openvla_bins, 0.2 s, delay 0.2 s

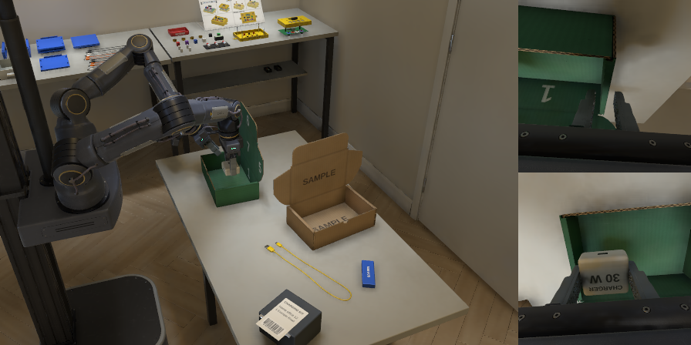R -99 -19 1794, 2 84 54, -30 -51 80, 57. L -161 -85 1954, 56 58 59, -30 -52 80, 24. Base. Camera 1085, -2 -84 -55

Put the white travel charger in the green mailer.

128 128 128 128 128 128 110 128 128 128 128 128 128 56 128 128 128
